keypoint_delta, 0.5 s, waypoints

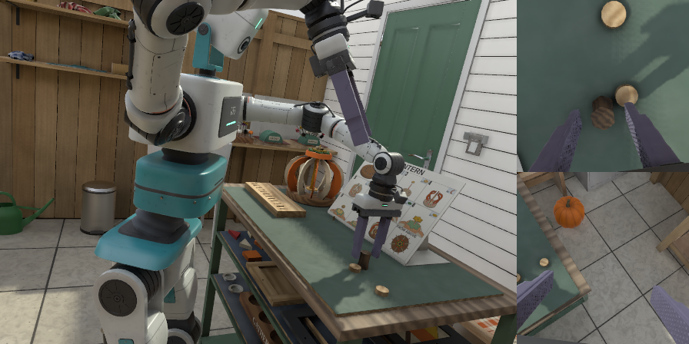R 196 58 640, 47 87 -17, -32 0 -95, 128. L 368 407 924, 0 100 0, -94 0 -34, 57. Base. Camera 459, 4 24 97, 99 -16 0

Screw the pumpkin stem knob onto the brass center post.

R500500500 L500525500501500499501500499 B500500500
